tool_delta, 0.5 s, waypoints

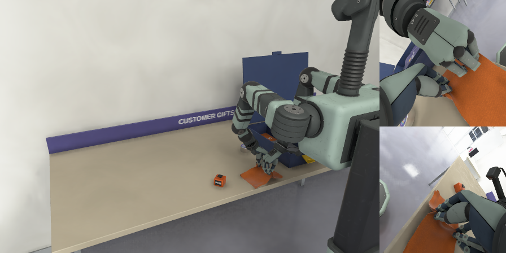R 382 763 1194, -1 100 -1, -94 -1 -34, 0, tips 11 31 106, 18 42 105, 5 42 107, -10 38 102. L 357 764 1269, 0 100 -1, -94 -1 -35, 0, tips 13 -33 105, 19 -44 106, 5 -43 106, -10 -36 101. Base. Camera 813, 0 40 92, 100 1 0

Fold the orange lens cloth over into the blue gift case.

R499507433500500500501t505535482i497483492m499489494r501497498 L499507433500500500500t503468483i496521490m499508496r500501499 B500500500
